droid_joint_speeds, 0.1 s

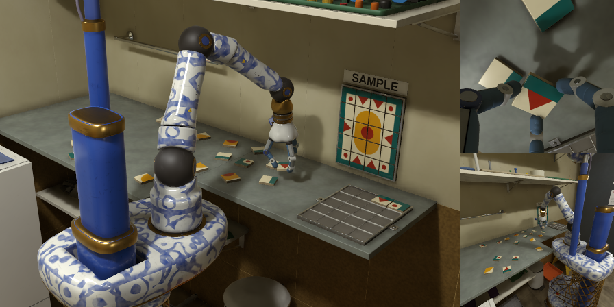R joints -39 27 -46 109 24 48 35, 504 7 58, 8 -4 -100, 59 -80 8, 51, tips 0 -30 146, 31 17 146, -31 17 146. Torso joints 513. Base. Camera -816 -1154 838, 63 67 -39, 73 -68 1

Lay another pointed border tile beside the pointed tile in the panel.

[0.68, 0.28, 0.01, -0.37, 0.24, 0.10, -0.14, 0.75, 0.000, 0.000, 0.000, 0.000, 0.000, 0.000, 0.000, 0.000, 0.000, 0.002, 0.000, 0.000, 0.00]
